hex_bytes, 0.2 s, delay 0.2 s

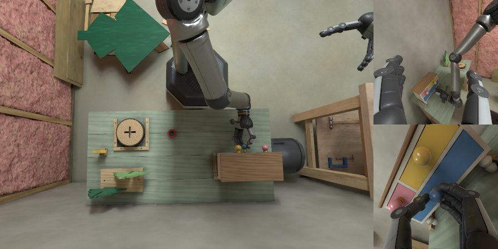R 297 1103 10, 1 0 -100, -63 77 -1, 24, tips 0 -20 144, 23 15 145, 0 21 147, -23 15 145. L 484 632 303, -79 7 -60, -56 32 77, 126, tips 0 76 145, 23 -74 147, 0 -74 147, -23 -74 147. Base. Camera 1190, 0 99 10, 100 0 0

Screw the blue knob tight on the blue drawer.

8008008008177F0D96EE08007D381380080080080082D80D800800800800800800800800800000800800800800800800800800800800800800800800800
